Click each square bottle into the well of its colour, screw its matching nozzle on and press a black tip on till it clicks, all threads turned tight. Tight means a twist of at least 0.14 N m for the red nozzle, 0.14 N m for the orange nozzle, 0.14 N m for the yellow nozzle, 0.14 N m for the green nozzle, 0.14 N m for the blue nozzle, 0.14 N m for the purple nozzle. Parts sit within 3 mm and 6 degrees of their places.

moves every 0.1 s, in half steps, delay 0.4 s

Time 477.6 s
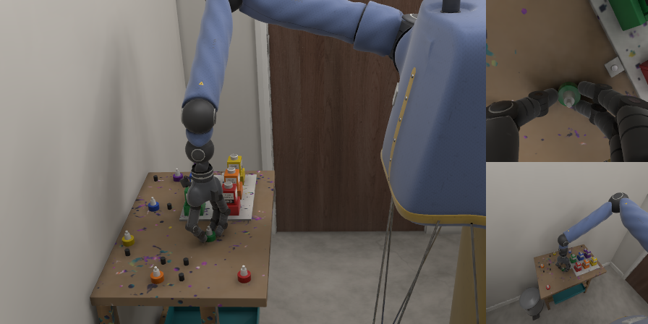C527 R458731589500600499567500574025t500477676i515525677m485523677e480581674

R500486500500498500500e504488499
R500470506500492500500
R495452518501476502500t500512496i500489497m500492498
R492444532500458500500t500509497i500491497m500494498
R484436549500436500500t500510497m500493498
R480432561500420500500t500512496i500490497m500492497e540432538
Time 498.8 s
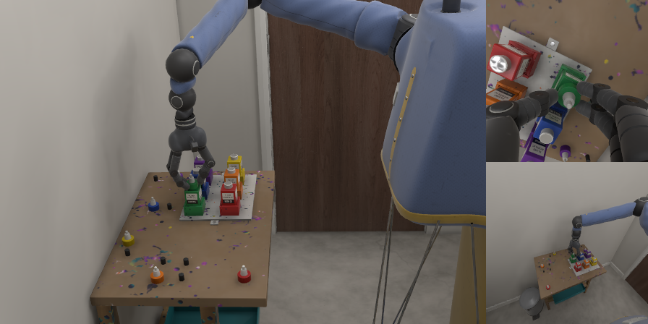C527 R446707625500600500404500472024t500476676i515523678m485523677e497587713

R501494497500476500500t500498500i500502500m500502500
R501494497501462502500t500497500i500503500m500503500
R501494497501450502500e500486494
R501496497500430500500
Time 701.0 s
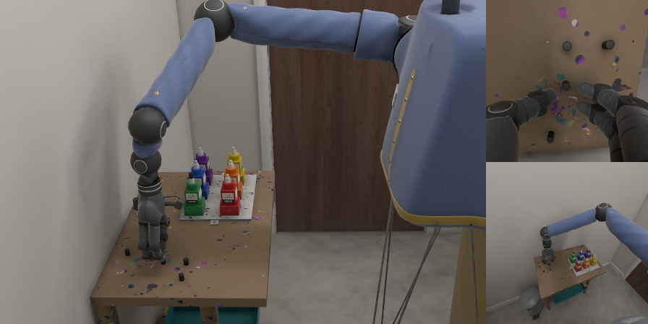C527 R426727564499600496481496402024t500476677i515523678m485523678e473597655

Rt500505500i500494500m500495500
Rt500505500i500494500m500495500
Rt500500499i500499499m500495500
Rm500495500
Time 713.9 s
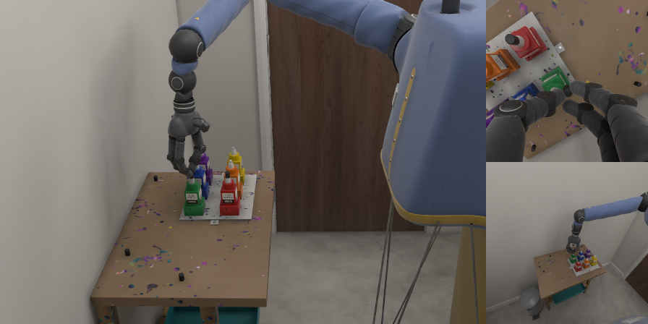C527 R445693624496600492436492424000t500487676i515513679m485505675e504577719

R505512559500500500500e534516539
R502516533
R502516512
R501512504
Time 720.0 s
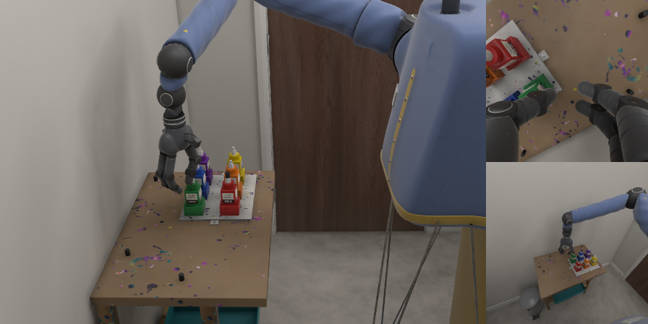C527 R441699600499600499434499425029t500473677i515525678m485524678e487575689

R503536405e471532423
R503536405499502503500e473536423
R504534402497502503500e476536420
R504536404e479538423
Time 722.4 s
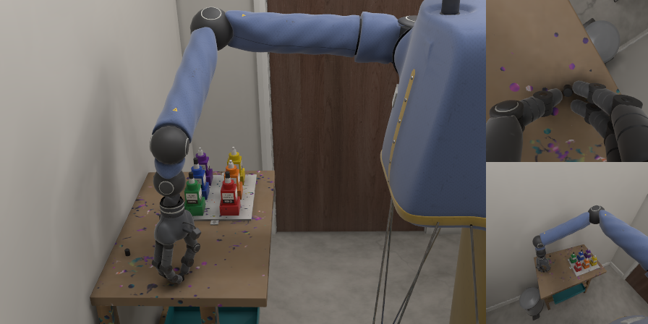C527 R442731547498600497433496426010t500483677i515516678m485516678e471599643

Rt500503499i500496499m500499500
Rt500508498i500494499m500498499
Rt500511496i500492497m500497497
Rt500510496i500491497m500496498
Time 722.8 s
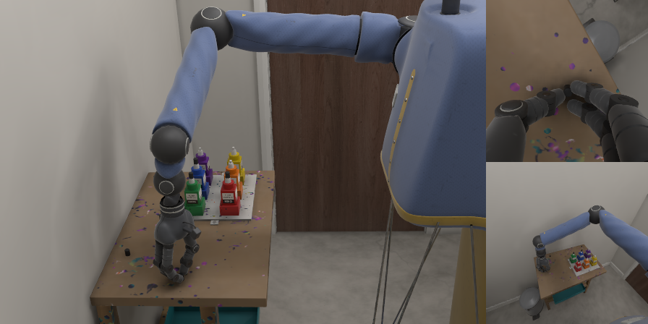C527 R441730547498600497433496426004t500486677i515514679m485511678e471599643

Ri500490496
R502496499i500489496
R503486503t500507497
R505472509
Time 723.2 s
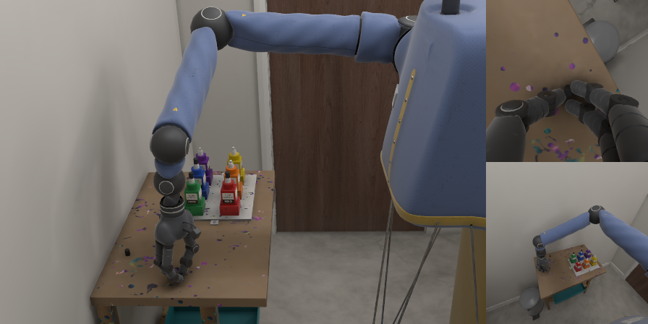C527 R441730547498600497433496426000t500488676i515515679m485507676e471599643

R511462526e505474530
R517458547498500501500e510470556
R525456570e515468577
R530456587e520470594
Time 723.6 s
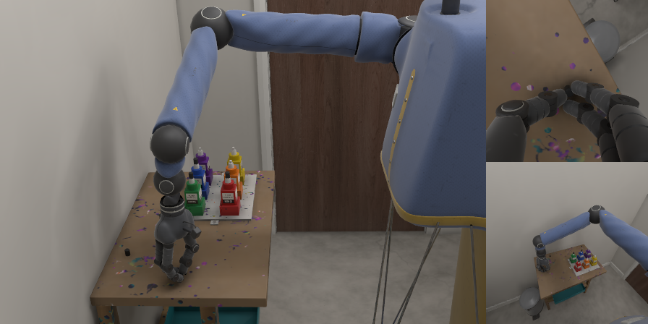C527 R442730547498600497433496426000t500489676i515515679m485505676e471598644

R532458593500502500500e525472601
R531458595e529474602
R532458593499500498500e535472600
R532458593499500498500e539472601
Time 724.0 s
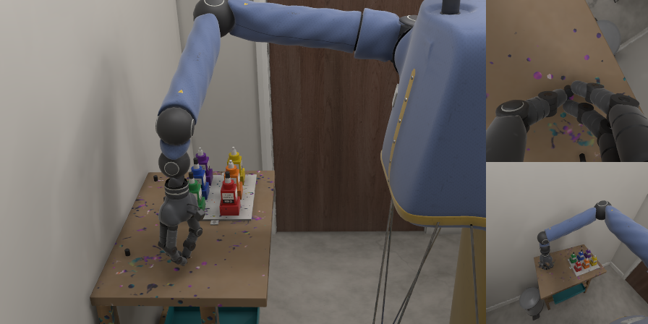C527 R445720559497600496433495426000t500489676i515515679m485505676e475589661

R532458593e544474602
R531458595500502500500e549474598
R533458594e554478600
R533458594499500498500e559478598
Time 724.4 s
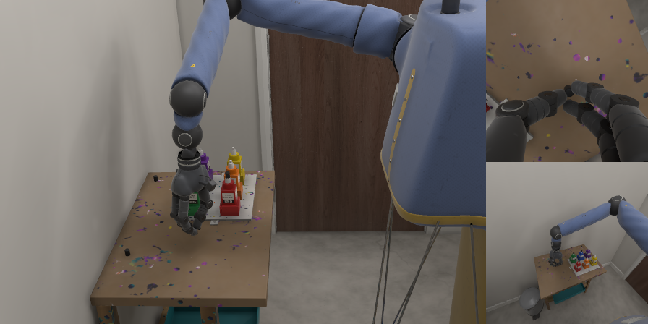C527 R451713577496600495433494426000t500489676i515515679m485505676e480585677

R532458593499500498500
R530458593
R531462595500500500500e573488594
R533466596e577494595
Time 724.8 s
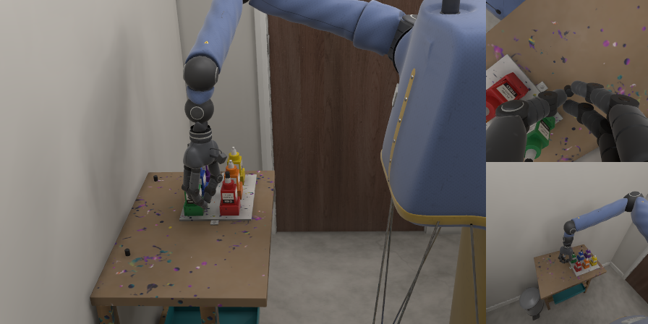C527 R458704597496600494432492427000t500489676i515515679m485505676e490579698

R534474598499502498500e581502594
R532482597499502498500e584506590
R530492591e579514582
R529498581500500500500e573518569
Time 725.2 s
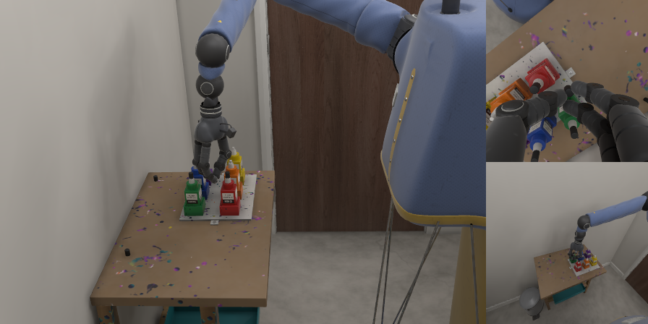C527 R464696618496600492432491427000t500489676i515515679m485505676e505575718

R520506556
R513514534
R506516513
R503512503t500506498i500488496
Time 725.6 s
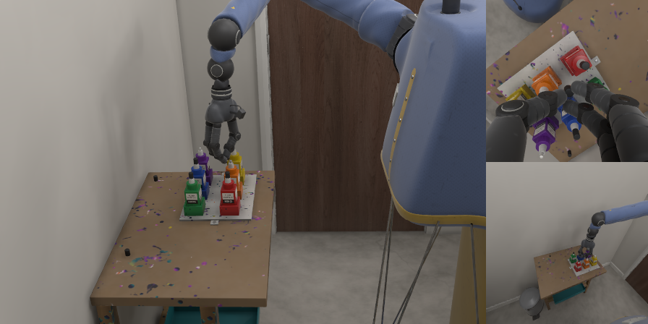C527 R472693641496599491431490428000t500489676i515515679m485505676e526576740

hold
hold
hold
R501498497
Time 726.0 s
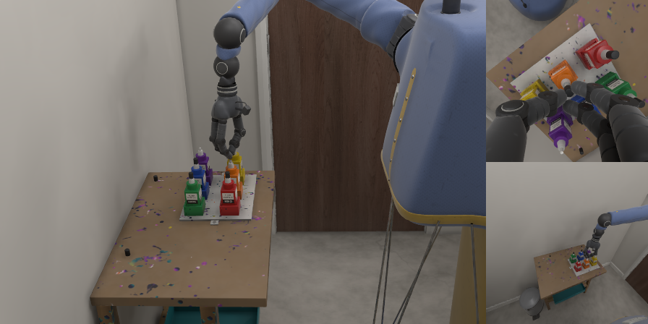C527 R474696648496599491431490428000t500489676i515515679m485505676e529579744

R499502496499500498500
R499506496
R501508497
R503508497
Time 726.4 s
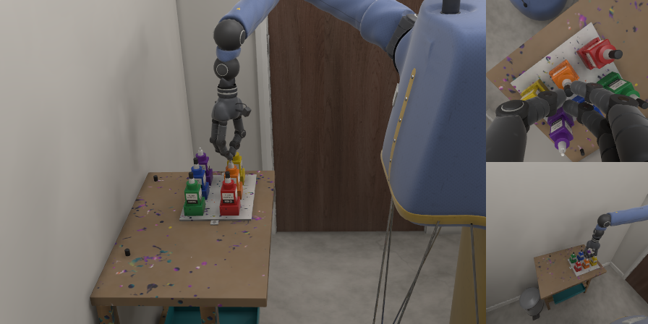C527 R474696648496600491431491428000t500488677i515514679m485505676e530579744

R503508497
hold
R501500497
hold
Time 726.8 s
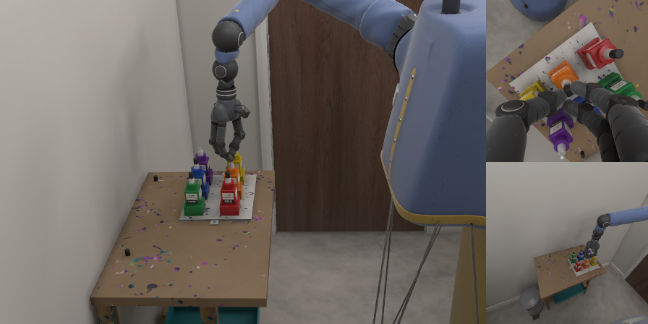C527 R474698648497600491431491428000t500488677i515514679m485505676e529580744

hold
R501500497t500506498i500491497
Rt500502499i500497499
Rt500499500i500501500m500501500
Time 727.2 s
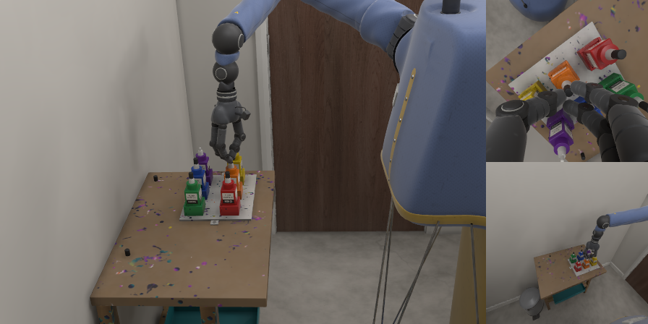C527 R474699648497600491431491428000t500488677i515514679m485505676e528581744

R501496497t500498500i500502500m500503500
R501488497t500496500i500503500m500504500
R501480496502500499500t500496500i500504500m500505500
R498476486504500499500t500488499i500511499m500515501e486482482
R491478478508500498500t500490500i500508499m500515502e471474468
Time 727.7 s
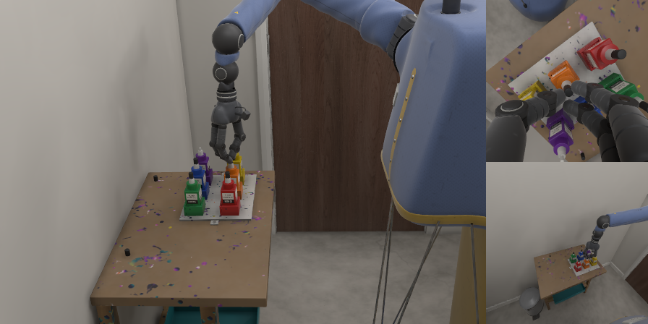C527 R474699648497600491431491428002t500486677i515516679m485505676e528581744

R486486469511500496500i500505499m500513502e454476454
R483492466511502496500e450482449
R487496473510500497500
R495500485506500498500m500502500
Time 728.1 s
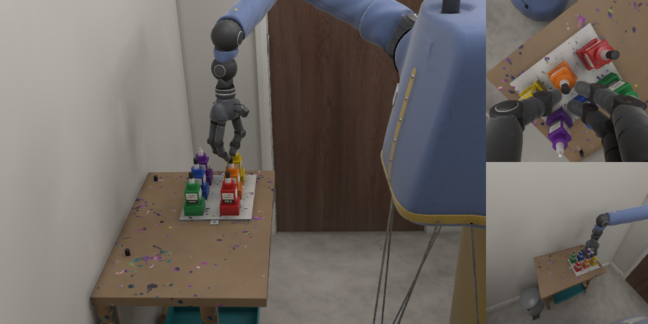C527 R472695645498600493431493428021t500476676i515524678m485517677e525577740

R500502494
R501502497
R504504501
R507510502
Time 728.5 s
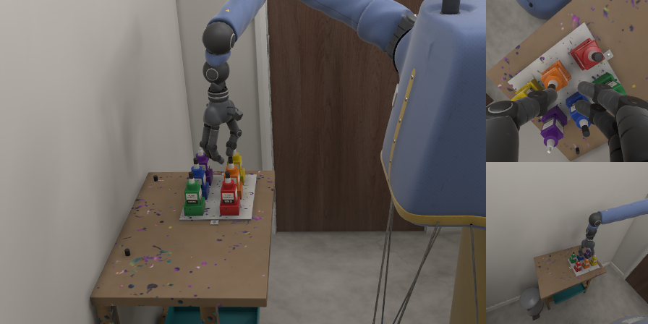C527 R470695641500600500431500428028t500474677i515525678m485524678e517573731

R508514504
R508518504
R508524504t500496502
R508526504t500494503
